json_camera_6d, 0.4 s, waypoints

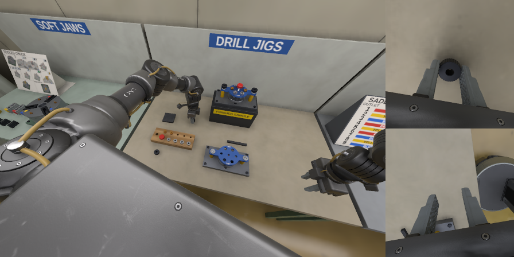R 457 217 512, 0 59 81, -23 79 -57, 37. L 1 -60 893, 0 59 81, 22 -79 57, 31. Base. Head 28 54. Camera 712, 0 -59 -81
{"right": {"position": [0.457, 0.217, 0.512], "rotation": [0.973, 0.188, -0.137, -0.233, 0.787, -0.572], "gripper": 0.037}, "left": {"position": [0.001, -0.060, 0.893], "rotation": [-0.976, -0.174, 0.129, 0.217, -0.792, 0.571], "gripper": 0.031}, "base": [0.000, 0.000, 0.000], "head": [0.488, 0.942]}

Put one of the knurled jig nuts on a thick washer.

{"right": {"position": [0.457, 0.218, 0.512], "rotation": [0.973, 0.188, -0.138, -0.233, 0.786, -0.572], "gripper": 0.037}, "left": {"position": [0.023, -0.043, 0.817], "rotation": [-0.976, -0.174, 0.129, 0.217, -0.792, 0.571], "gripper": 0.000}, "base": [0.000, 0.000, 0.000], "head": [0.488, 0.942]}
